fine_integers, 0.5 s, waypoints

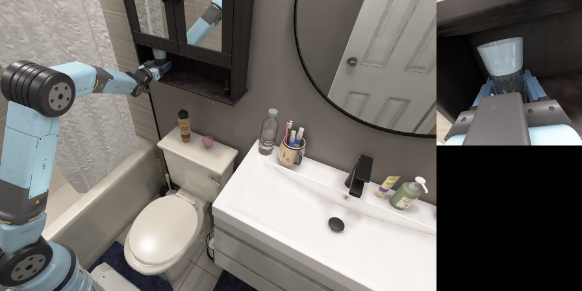R 1032 133 41, 100 7 -1, 7 -100 0, 62. Camera 220 -654 566, 61 36 -70, 51 -86 0
103249,13262,4119,-21900,-739,-21781,6244

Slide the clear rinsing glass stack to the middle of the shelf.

103833,11284,4119,-21972,-726,-21810,5700
